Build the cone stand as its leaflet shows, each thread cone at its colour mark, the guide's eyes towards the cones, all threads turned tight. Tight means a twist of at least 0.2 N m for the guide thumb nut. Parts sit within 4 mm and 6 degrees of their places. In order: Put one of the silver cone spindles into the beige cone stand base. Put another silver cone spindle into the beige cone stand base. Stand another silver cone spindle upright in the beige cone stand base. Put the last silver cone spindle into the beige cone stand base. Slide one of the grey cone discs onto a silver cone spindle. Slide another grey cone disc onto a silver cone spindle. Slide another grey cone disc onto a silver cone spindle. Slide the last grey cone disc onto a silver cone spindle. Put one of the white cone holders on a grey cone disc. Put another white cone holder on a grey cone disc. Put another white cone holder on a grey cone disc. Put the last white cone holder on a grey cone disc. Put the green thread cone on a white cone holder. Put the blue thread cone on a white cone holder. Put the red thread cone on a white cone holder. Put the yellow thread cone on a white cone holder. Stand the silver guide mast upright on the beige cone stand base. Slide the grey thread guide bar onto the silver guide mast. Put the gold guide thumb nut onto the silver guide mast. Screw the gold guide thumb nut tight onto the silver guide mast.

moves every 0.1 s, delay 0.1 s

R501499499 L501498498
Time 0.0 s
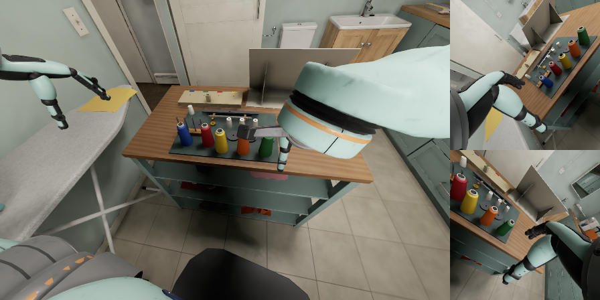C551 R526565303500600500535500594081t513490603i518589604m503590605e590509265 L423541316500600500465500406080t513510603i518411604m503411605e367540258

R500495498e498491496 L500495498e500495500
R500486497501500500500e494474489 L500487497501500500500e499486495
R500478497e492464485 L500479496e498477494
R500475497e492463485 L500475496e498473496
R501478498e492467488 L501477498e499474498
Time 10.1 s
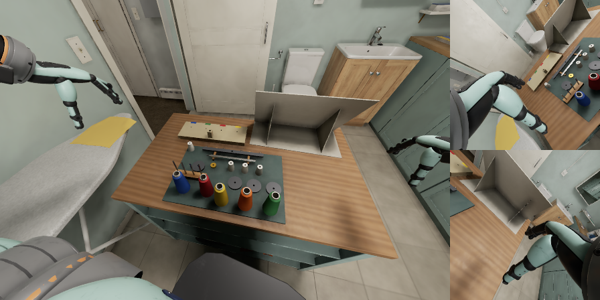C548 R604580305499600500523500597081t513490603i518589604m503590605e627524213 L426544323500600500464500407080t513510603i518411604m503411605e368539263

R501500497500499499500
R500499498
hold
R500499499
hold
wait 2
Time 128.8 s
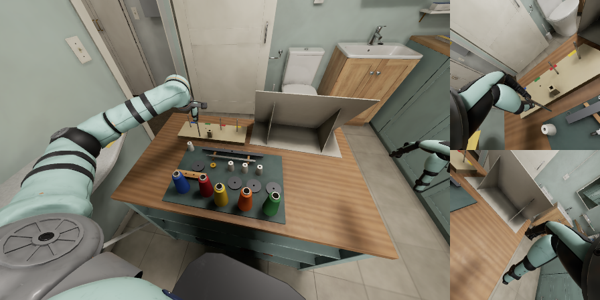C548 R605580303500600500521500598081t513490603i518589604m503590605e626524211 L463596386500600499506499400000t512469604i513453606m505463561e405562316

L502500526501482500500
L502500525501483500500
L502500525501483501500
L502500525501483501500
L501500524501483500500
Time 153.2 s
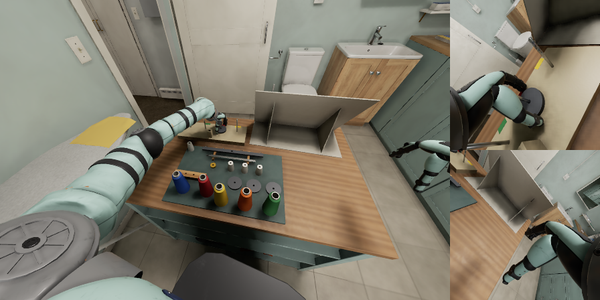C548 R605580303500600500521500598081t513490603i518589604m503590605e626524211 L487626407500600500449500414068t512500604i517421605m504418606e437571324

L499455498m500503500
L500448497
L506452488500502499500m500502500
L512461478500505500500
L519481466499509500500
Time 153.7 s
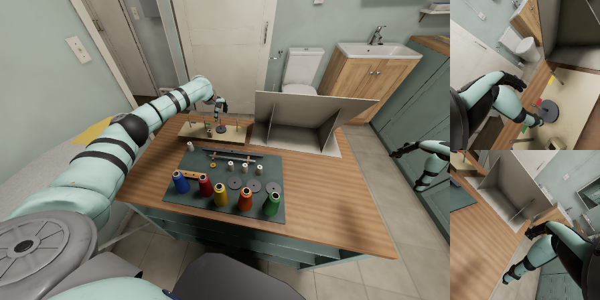C548 R605580303500600500521500598081t513490603i518589604m503590605e626524211 L489603402500600501446500416066t512500604i517421605m504421605e429561326

L525500457499511500500
L526509454499512500500
L526510454499512499500
L527510453499512499500
L528510453499512500500
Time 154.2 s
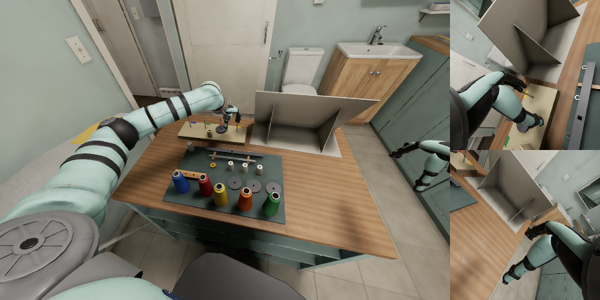C548 R605580303500600500521500598081t513490603i518589604m503590605e626524211 L504606378500600501429500430066t512500604i517421605m504421605e423564324

L528510453499513500500e505506500
L527510453499513500500
L527509454499512499500
L527509453499512499500
L526510453499512500500
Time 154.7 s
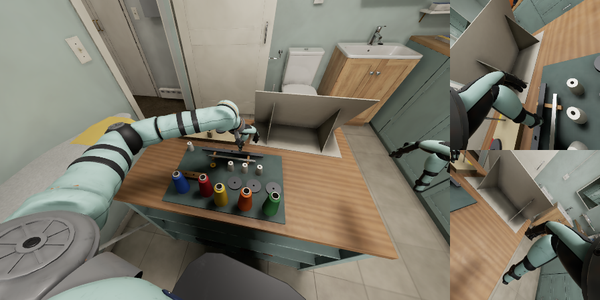C548 R605580303500600500521500598081t513490603i518589604m503590605e626524211 L519612352500600500415500448066t512500604i517421605m504421605e427568324

L526510454500512500500
L527509454500512500500
L526509455499512500500
L524511458499511499500
L521515462499510499500
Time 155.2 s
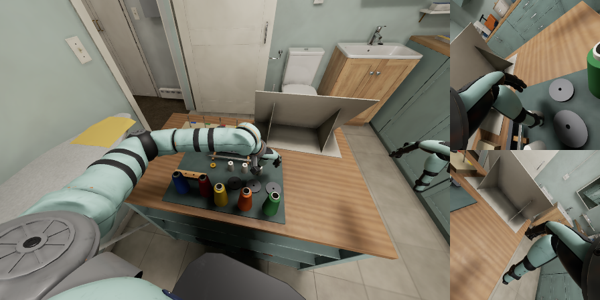C548 R605580303500600500521500598081t513490603i518589604m503590605e626524211 L534618328500600500405500468066t512500604i517421605m504421605e438575323

L515519473500507500500
L508521485500503500500
L502518493
L499511498500501499500
L498504500
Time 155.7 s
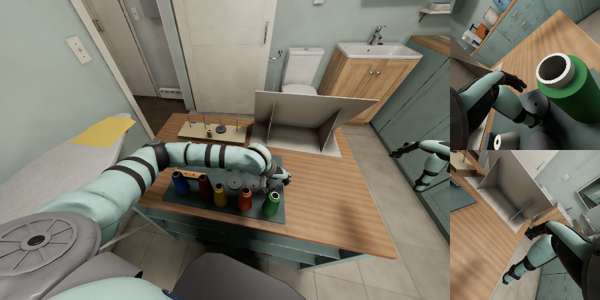C548 R605580303500600500521500598081t513490603i518589604m503590605e626524211 L539628320500600500403500475066t512500604i517421605m504421605e443582320

hold
L499499499
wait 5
L498498500
hold
hold
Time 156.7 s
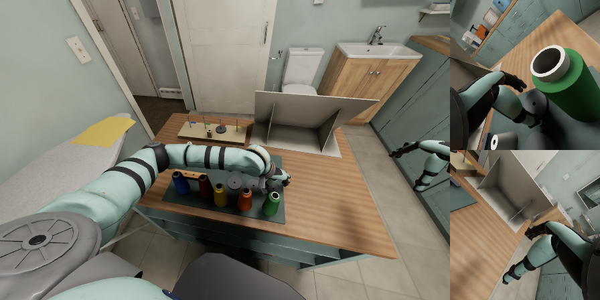C548 R605580303500600500521500598081t513490603i518589604m503590605e626524211 L539629320500600500403500475066t512500604i517421605m504421605e442583320

hold
L498504500
L498509500
L499510500
L499508499
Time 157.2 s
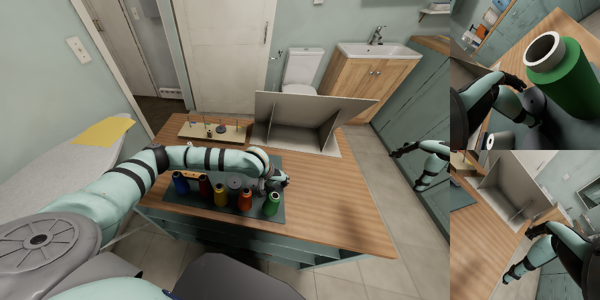C548 R605580303500600500521500598081t513490603i518589604m503590605e626524211 L539632320500600500403500475066t512500604i517421605m504421605e442585319

L499504499
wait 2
Lt501497500i500503500m500503500
Lt501495500i500506500m500505500
Lt500495500
Lt500495500i500505500m500505500
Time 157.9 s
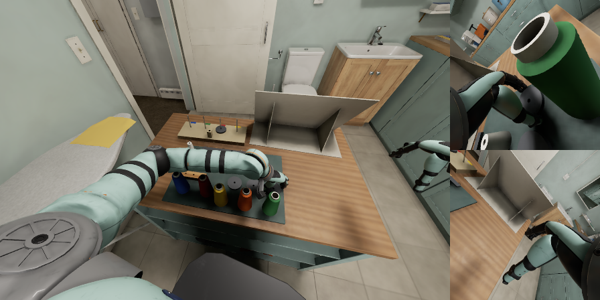C548 R605580303500600500521500598081t513490603i518589604m503590605e626524211 L539634320500600500403500475059t513497604i517426605m504424605e442585319

L498499499t500496500m500505500
Lt500496500i500503500m500502500
Lt500492500i500506500m500503500
Lt500489500i500508500m500504500
hold
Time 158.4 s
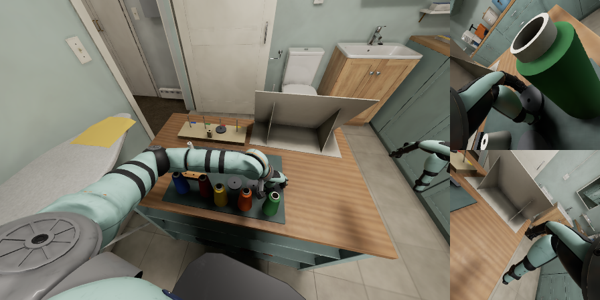C548 R605580303500600500521500598081t513490603i518589604m503590605e626524211 L539634320500600500403500475051t512492605i517429605m504427605e442585319

Lt501489499i500509499m500505499
Lt501490499i500508499
Lt501491499i500507500m500503500
Lt501499500i500501500m500499500
L499496500t501500500
L498483501
L496468503500499500500t500496500i500503500m500501500
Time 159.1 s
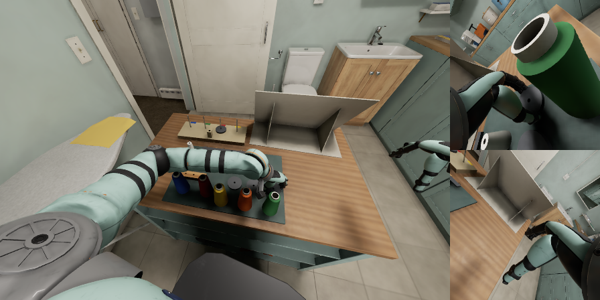C548 R605580303500600500521500598081t513490603i518589604m503590605e626524211 L539632320500600500403500475052t513493605i518429605m504428605e442584320

L488461511500496500500t500491500i500506500m500503500
L479461521500493500500t500488499i500508500m500504500
L471469529500490500500t500489499
L466479535500488500500t500492500i500506500m500502500
L466485540500487501500t500494500i500505500
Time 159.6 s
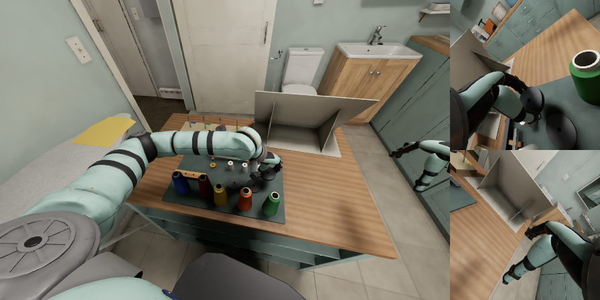C548 R605580303500600500521500598081t513490603i518589604m503590605e626524211 L528614331501600500407501463049t513491605i518430605m504428605e430572324

L468487541500487501500t500496500i499504500m500501500
L471488543500487500500
L474488545500487500500
L478487547500487500500t501493500i500505500m500502500
L483486549501486500500t501492500i500506500
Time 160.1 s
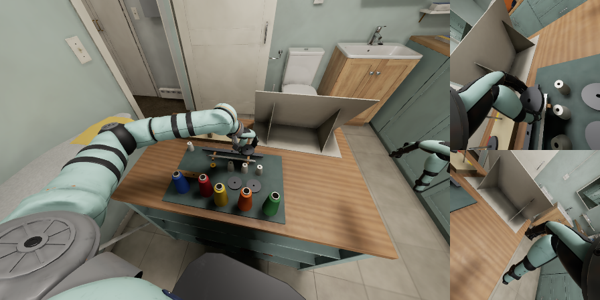C548 R605580303500600500521500598081t513490603i518589604m503590605e626524211 L512608356500600499419500441050t513492605i517430606m504428605e422565323

L487487550501486500500
L491488550501487500500
L496488551501487501500t500492499
L499488551501487501500t500491499
L501492548501488500500i500507499
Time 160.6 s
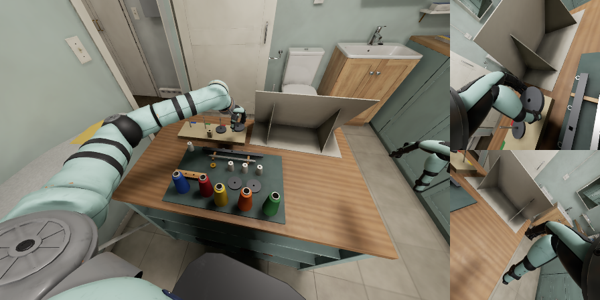C548 R605580303500600500521500598081t513490603i518589604m503590605e626524211 L507601385500600499437499422050t513492605i517430606m504428605e433560326

L501497543502489500500t500493500i500506500
L501508530502492500500t500495500i500504500
L500518515502496500500t500496500m500501500
L500516505i500503500
L500510500t501494500i500504500
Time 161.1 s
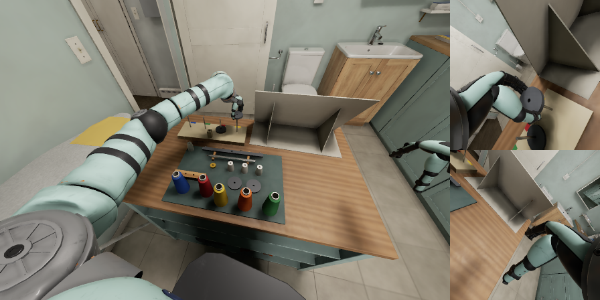C548 R605580303500600500521500598081t513490603i518589604m503590605e626524211 L507606402500600499449500414050t513492605i518430606m504428605e445562327

L499505499t501493500i500505500m500502500
Lt501492499i500506499
hold
hold
Lt500495500i500504500
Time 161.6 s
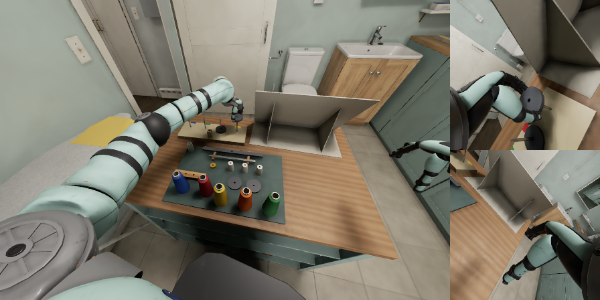C548 R605580303500600500521500598081t513490603i518589604m503590605e626524211 L507608402500600500449500414050t513492604i518430605m504428605e446562327

Lt500496500m500501499
Lt500497500i500503500
Lt500497500i499502500
Lm500500501
Lt500498500i500502500
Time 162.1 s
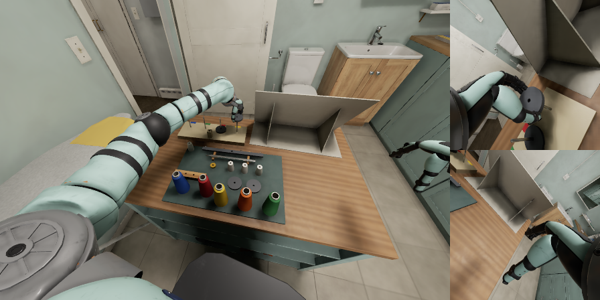C548 R605580303500600500521500598081t513490603i518589604m503590605e626524211 L507608402500600500449500414051t513493604i517430605m504428605e446562327

L499498498
L499498497t500497500
Lt500496500i500503500m500501499
hold
hold
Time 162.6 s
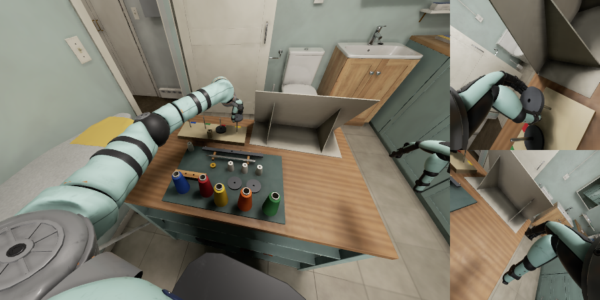C548 R605580303500600500521500598081t513490603i518589604m503590605e626524211 L507608402500600500449500414051t513493604i518430605m504428605e445562327

L500500499
L500503499
L500504499
L499505499
L499511499
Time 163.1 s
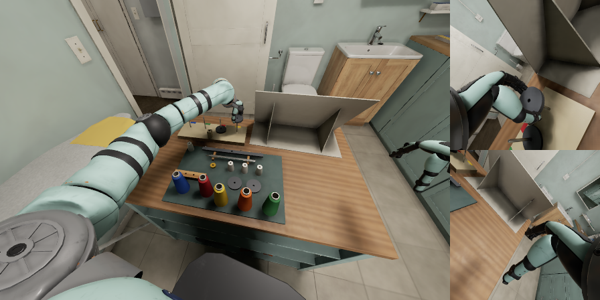C548 R605580303500600500521500598081t513490603i518589604m503590605e626524211 L508610402500600500449500414051t513493604i518430605m504428605e446564327

L499519498
L499526498
L498529499
L499526499
L499521499
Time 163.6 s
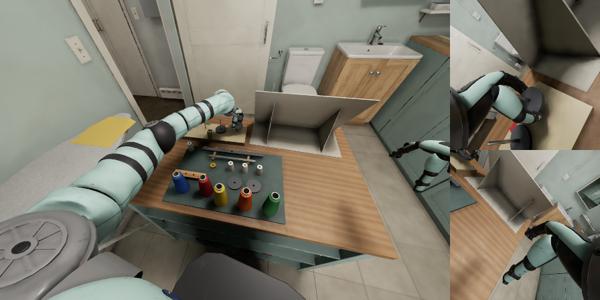C548 R605580303500600500521500598081t513490603i518589604m503590605e626524211 L507623402500600500449500414051t513493604i518430605m504428605e450570325

L499513498
L499506498
L499502498
hold
hold
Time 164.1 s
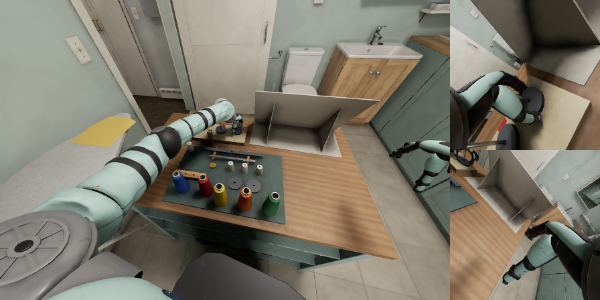C548 R605580303500600500521500598081t513490603i518589604m503590605e626524211 L508629402500600500449500414051t513493604i518430605m504428605e452572324

Lt500498500i500501500
Lt501500500i501500500
Lt500501500i500499500m500499500
Lt500502500i500498500m500498500
Lt500502500i500497500m500497500
Lt500503500i500496500m500496500
Lt500506500i500492500m500494500
Lt500505500i500492500m500494500
Lt500503500i500495500m500495501
